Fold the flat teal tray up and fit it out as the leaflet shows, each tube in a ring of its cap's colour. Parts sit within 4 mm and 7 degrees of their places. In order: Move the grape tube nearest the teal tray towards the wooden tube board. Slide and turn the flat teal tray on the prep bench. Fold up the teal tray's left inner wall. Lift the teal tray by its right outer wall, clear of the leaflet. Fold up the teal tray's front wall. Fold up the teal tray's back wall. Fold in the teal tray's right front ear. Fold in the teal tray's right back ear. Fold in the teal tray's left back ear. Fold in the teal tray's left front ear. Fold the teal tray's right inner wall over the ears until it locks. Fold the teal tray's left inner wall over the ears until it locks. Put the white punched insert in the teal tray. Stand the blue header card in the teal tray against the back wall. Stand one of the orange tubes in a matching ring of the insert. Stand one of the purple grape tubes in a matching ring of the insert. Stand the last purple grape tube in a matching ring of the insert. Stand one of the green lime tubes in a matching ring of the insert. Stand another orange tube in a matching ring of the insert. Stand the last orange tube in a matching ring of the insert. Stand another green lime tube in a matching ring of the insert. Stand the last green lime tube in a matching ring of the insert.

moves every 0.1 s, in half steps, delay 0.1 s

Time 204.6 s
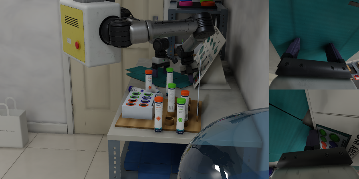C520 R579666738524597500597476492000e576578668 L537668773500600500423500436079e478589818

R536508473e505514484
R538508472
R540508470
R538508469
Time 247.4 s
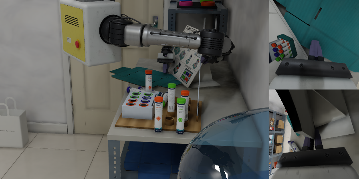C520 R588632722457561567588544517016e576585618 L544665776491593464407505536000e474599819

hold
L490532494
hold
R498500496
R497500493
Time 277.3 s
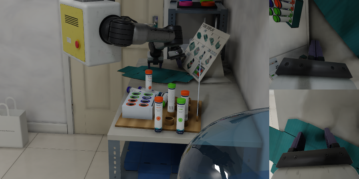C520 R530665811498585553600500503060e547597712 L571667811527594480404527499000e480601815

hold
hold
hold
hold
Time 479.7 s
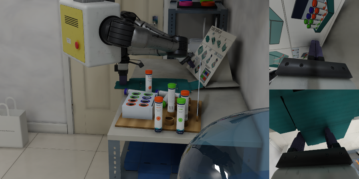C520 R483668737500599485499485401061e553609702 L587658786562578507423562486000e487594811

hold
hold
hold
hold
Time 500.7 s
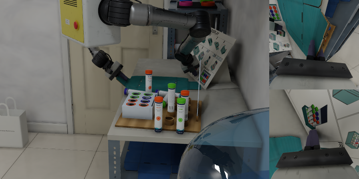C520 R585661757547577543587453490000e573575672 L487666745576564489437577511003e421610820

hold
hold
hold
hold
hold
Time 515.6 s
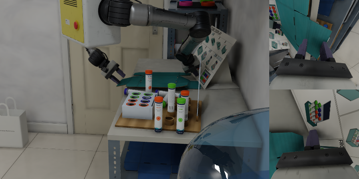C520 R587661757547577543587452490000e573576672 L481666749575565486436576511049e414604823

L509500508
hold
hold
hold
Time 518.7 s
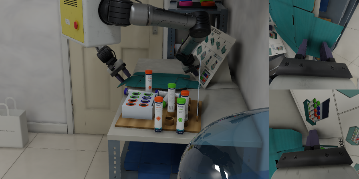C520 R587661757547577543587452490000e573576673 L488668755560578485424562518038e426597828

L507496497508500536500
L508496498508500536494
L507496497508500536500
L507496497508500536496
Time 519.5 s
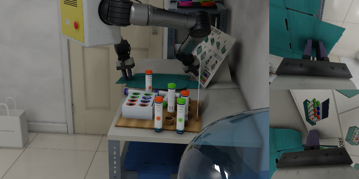C520 R587661757547577543587452490000e573576673 L490666755513599497404513523017e456588825

R503502499 L503500499508500536500
R507504500 L503500499508500536496
R510504499 L501500498507500535500
R511506497 L500500500507500535500e550488477
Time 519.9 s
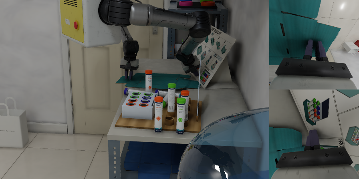C520 R588661757547577543587452490000e573576673 L490666755486599503404486523013e468585821

L500498500508500533500
L501498498506500528500
L498498499504500517500
hold
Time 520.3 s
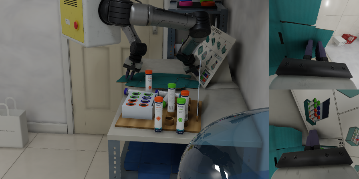C520 R588661757547577543587452490000e573576673 L490666755467594508408466522013e475584817

hold
L501500498500500500500
hold
hold
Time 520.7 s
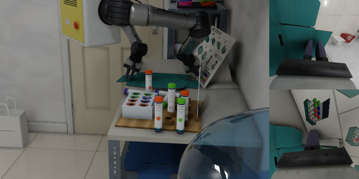C520 R588661757547577543587452490000e573576672 L490666755467594508409466522013e475584816

hold
hold
hold
hold
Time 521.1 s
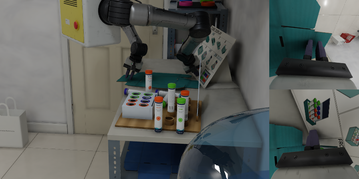C520 R588661757547577543587452490000e573576672 L490666755467594508409466522013e475584816

hold
hold
hold
hold
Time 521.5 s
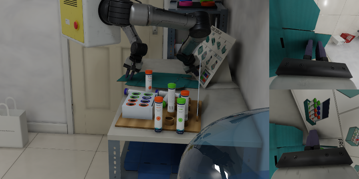C520 R588661757547577543587452490000e573576672 L490666755467594508409466522013e475584816

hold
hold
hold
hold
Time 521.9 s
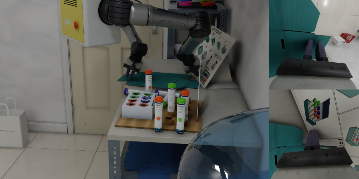C520 R588661757547577543587452490000e573576672 L490666755467594508409466522013e475584816

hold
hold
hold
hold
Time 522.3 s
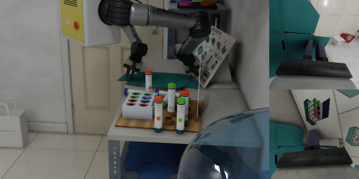C520 R588661757547577543587452490000e573576672 L490666755467594508409466522013e475584816

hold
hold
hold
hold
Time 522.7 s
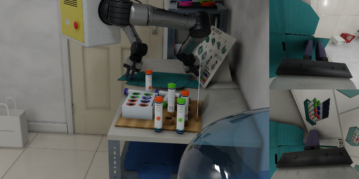C520 R588661757547577543587452490000e573576672 L490666755467594508409466522013e475584816

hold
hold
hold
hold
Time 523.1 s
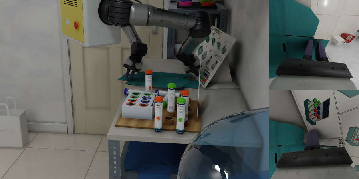C520 R588661757547577543587452490000e573576672 L490666755467594508409466522013e475584816

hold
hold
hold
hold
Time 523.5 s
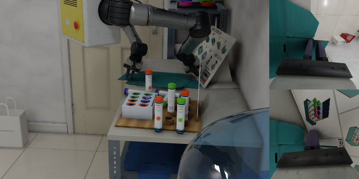C520 R588661757547577543587452490000e573576672 L490666755467594508409466522013e475584816

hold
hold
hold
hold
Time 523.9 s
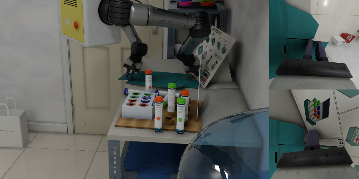C520 R588661757547577543587452490000e573576672 L490666755467594508409466522013e475584816

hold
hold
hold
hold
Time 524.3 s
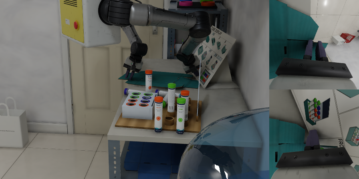C520 R588661757547577543587452490000e573576672 L490666755467594508409466522013e475584816

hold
R500506496 L497498508496502488508
R494506494 L495496516491504476518
R489506495 L491494523488504469500
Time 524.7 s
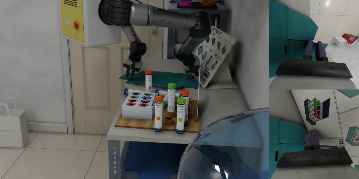C520 R588661757548577543587452490000e573576672 L489665757475597505406475524013e471583820

R487506494 L490494520488506467527
R491500499e500494504 L489492521489506465500
R497498501 L491492523489506468529
L492492521489506468500
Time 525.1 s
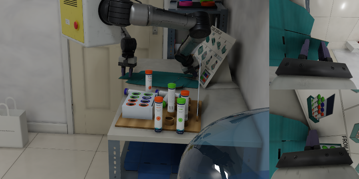C520 R586661757548577543587452490000e573576673 L487664761500600497404501529039e455581828

L492492521488506467520
L490490520488504467500
L489490521489504468512
L491490523488506467500
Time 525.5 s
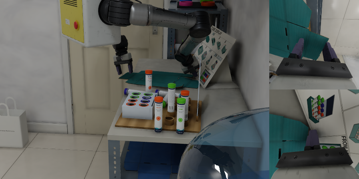C520 R586661757547577543587452490000e573576673 L486662766524596488409527531068e436580833

L492490521489506465511
L489490521491506466500
L490488520489506468510
L492488521488506467500
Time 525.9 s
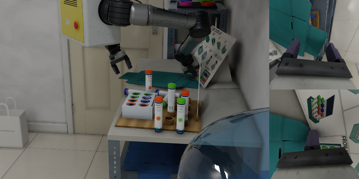C520 R586662756547577543587452490000e573576673 L484659770547586479421551532087e416578833

L492490521488504467507
L488498519488504467500
L491504515488504467500
L494516510489502472500
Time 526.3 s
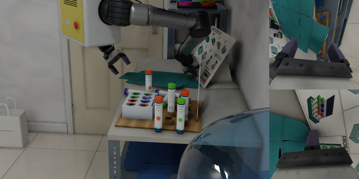C520 R586662757547577543587452490000e573576673 L482658774565569469437572529094e400579830

L498524503490500478500e466536479
L507528497493500484500
L521528489499500494500
L534526483502500501500
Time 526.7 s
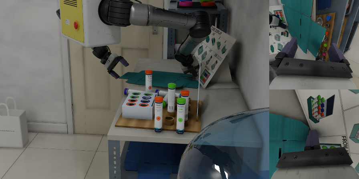C520 R586662756547577543587452490000e573576673 L483664774572560466445580525094e396587827

L538522484502500504500
L528518489
hold
L501502498
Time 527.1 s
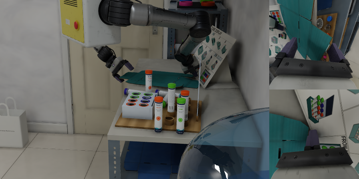C520 R586661756547577543587452490000e573576673 L489668771571561466444579526094e404591828

hold
hold
hold
hold
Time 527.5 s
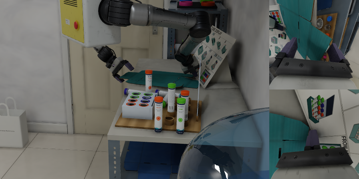C520 R586662757547577543587452490000e573576673 L489668771571562467444579526094e404591828

hold
hold
hold
hold
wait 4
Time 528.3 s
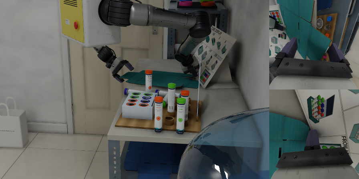C520 R586662757547577543587452490000e573576673 L489668771571562467444579526094e404591828

hold
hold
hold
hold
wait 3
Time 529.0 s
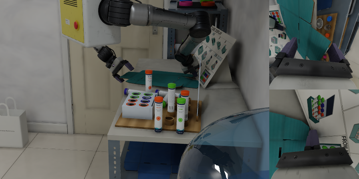C520 R586662757547577543587452490000e573576673 L489668771571562467444579526094e404591828

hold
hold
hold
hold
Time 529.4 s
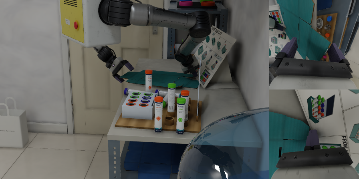C520 R586662757547577543587452490000e573576673 L489668771571562467444579526094e404591828

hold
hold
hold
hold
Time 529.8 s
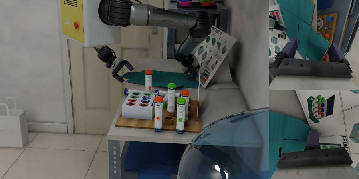C520 R586662757547577543587452490000e573576673 L489668771571562467444579526094e404591828

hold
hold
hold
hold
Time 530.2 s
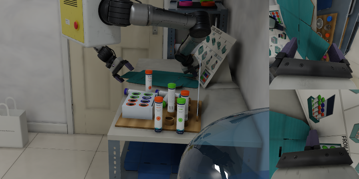C520 R586662757547577543587452490000e573576673 L489668771571562467444579526094e404591828

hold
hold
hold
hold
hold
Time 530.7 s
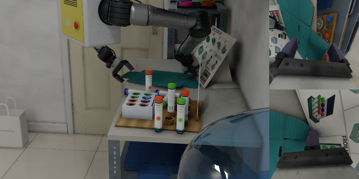C520 R586662757547577543587452490000e573576673 L489668771571562467444579526094e404591828

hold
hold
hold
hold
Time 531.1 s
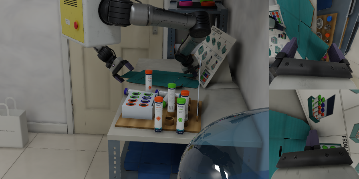C520 R586662757547577543587452490000e573576673 L489668771571562467444579526094e404591828

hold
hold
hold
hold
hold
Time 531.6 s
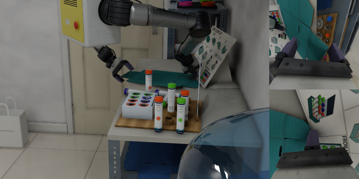C520 R586662757547577543587452490000e573576673 L489668771571562467444579526094e404591828

L507500511501504503491
L513502525503508507481
L519500530503512507500
L518500528503512507469
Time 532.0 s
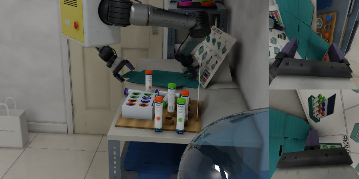C520 R586662756547577543587452490000e573576673 L491668774568564465443577529092e409587830

L515500521505508510500
L512500515509506512471
L510498506511504516500
L510496499511500521475
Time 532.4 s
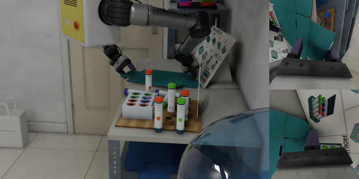C520 R586662757547577543587452490000e573576673 L493668779561571464439571536056e421579834

L510494495512500522500e577456508
L511494493514502523486e575458504
L509496494516500527500e581460498
L506498494517500529493e592458491
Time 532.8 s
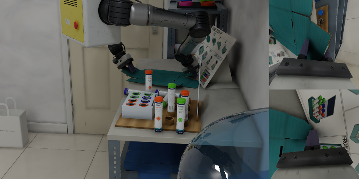C520 R586662757547577543587452490000e573576673 L495667778548583471429556543030e437570835

L506498494518500532494e593458487
L505498496519500533496e593462480
L502498497519500533500e585466477
L502498497519502533492e580470474
